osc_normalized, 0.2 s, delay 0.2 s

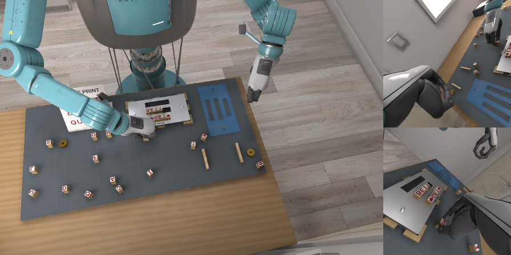R 492 -59 45, 0 0 -100, 12 99 0, 8, tips 15 31 124, 16 63 125, 6 44 74. L 482 270 184, 0 0 -100, -91 42 0, 0, tips 17 -42 106, 19 -54 107, 7 -44 68. Base. Camera 868 -30 876, -41 14 -90, 22 97 5

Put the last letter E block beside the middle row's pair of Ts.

[0.000, 0.000, 0.000, 0.000, 0.000, 0.000, 0.98, 0.004, 0.018, -0.006, 0.003, -0.019, -0.012, 0.000, 0.000, 0.000, 0.000, 0.000, 0.000, 0.000, 0.000, 0.000, 1.00, 0.000, 0.000, 0.000, 0.000, 0.000, 0.000, 0.000, 0.000, 0.000, 0.000, 0.000, 0.000]
